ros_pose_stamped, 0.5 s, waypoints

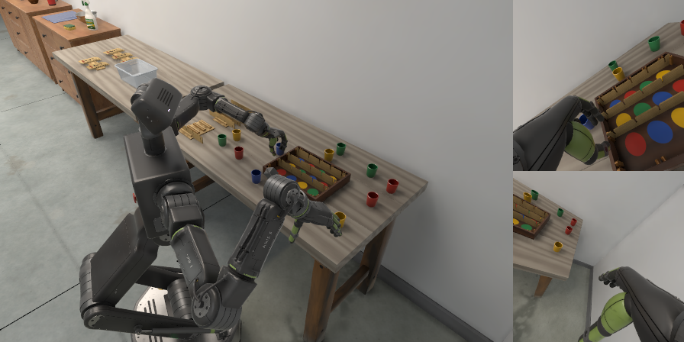R 349 -430 292, 0 0 -100, 100 0 0, 96, tips 15 -12 123, 21 106 124, 4 106 125, -13 107 122, -28 104 102. L 548 196 108, 12 -1 -99, -91 -40 -10, 36, tips 15 -21 124, 24 -72 125, 6 -73 125, -10 -40 65, -21 -39 59. Base. Camera -30 -977 1012, 29 73 -62, 93 -38 0
right_pose: {position: {x: 0.3490, y: -0.4300, z: 0.2922}, orientation: {x: -0.707, y: -0.707, z: 0.000, w: 0.001}}
right_gripper: {position: 0.0960}
right_thumb: {thumb_x: 0.0149, thumb_y: -0.0120, thumb_z: 0.1231}
right_index: {index_x: 0.0211, index_y: 0.1056, index_z: 0.1242}
right_middle: {middle_x: 0.0039, middle_y: 0.1063, middle_z: 0.1253}
right_ring: {ring_x: -0.0125, ring_y: 0.1067, ring_z: 0.1216}
right_little: {little_x: -0.0281, little_y: 0.1044, little_z: 0.1022}
left_pose: {position: {x: 0.5477, y: 0.1958, z: 0.1082}, orientation: {x: -0.834, y: 0.549, z: -0.053, w: 0.026}}
left_gripper: {position: 0.0365}
left_thumb: {thumb_x: 0.0147, thumb_y: -0.0210, thumb_z: 0.1241}
left_index: {index_x: 0.0237, index_y: -0.0723, index_z: 0.1254}
left_middle: {middle_x: 0.0064, middle_y: -0.0726, middle_z: 0.1249}
left_ring: {ring_x: -0.0101, ring_y: -0.0401, ring_z: 0.0649}
left_little: {little_x: -0.0210, little_y: -0.0387, little_z: 0.0587}
base: {forward: 0.0000, left: 0.0000, turn_left: 0.000}

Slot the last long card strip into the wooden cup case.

right_pose: {position: {x: 0.3487, y: -0.4305, z: 0.2921}, orientation: {x: -0.707, y: -0.707, z: 0.000, w: 0.001}}
left_pose: {position: {x: 0.4579, y: 0.3701, z: 0.1161}, orientation: {x: -0.829, y: 0.558, z: -0.033, w: 0.015}}
left_gripper: {position: 0.0367}
left_thumb: {thumb_x: 0.0148, thumb_y: -0.0211, thumb_z: 0.1242}
left_middle: {middle_x: 0.0064, middle_y: -0.0725, middle_z: 0.1249}
left_ring: {ring_x: -0.0101, ring_y: -0.0402, ring_z: 0.0660}
left_little: {little_x: -0.0209, little_y: -0.0387, little_z: 0.0590}
base: {forward: 0.0000, left: 0.0002, turn_left: 0.000}
